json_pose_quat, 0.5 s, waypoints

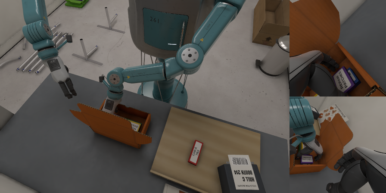R 537 -260 963, 7 7 -100, 71 70 10, 40, tips 15 19 124, 21 74 125, 4 74 125. L 546 -115 797, 0 0 -100, -100 1 0, 77, tips 15 -1 124, 21 -93 126, 4 -93 126. Base. Camera 784 156 1499, -49 -20 -85, -34 94 -3
{"right": {"position": [0.537, -0.260, 0.963], "rotation": [0.019, 0.387, 0.921, 0.046], "gripper": 0.040, "thumb": [0.015, 0.019, 0.124], "index": [0.021, 0.074, 0.125], "middle": [0.004, 0.074, 0.125]}, "left": {"position": [0.546, -0.115, 0.797], "rotation": [0.000, 0.704, -0.710, 0.001], "gripper": 0.077, "thumb": [0.015, -0.001, 0.124], "index": [0.021, -0.093, 0.126], "middle": [0.004, -0.093, 0.126]}, "base": [0.000, 0.000, 0.000]}

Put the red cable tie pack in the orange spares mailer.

{"right": {"middle": [0.004, 0.075, 0.125]}, "left": {"position": [0.537, -0.100, 0.860], "index": [0.021, -0.093, 0.125]}}
